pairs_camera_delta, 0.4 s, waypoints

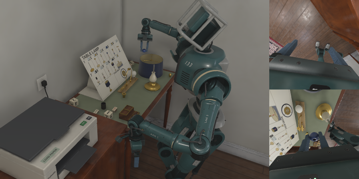R 73 -302 2107, -8 96 26, 99 10 -8, 31. L -1 328 1362, -4 85 53, -13 -53 84, 110. Base. Camera 1885, 4 -84 -54

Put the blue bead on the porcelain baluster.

R: position x=+61 y=+54 z=+6 rotation rx=+0.7 ry=-19.8 rz=-12.9 grip=-3 | L: position x=+0 y=+0 z=+0 | base forward=+0 left=+0 turn_left=+0.0
